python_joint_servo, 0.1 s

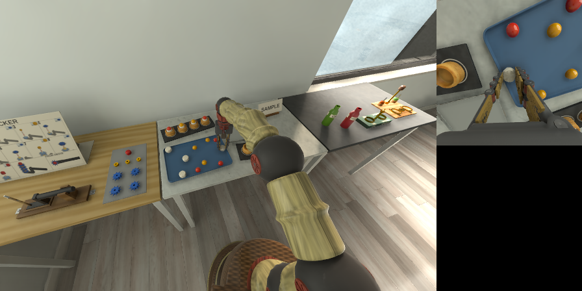R joints -22 7 59 48 1 66 15, 628 250 42, 0 1 -100, -13 99 1, 29. Torso joints 101. Base. Camera 54 204 728, 64 8 -77, 13 -99 0
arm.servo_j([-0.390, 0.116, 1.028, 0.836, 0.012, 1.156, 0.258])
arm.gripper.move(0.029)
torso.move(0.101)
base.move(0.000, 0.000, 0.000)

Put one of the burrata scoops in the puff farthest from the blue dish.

arm.servo_j([-0.390, 0.113, 1.022, 0.836, 0.011, 1.164, 0.258])
arm.gripper.move(0.027)
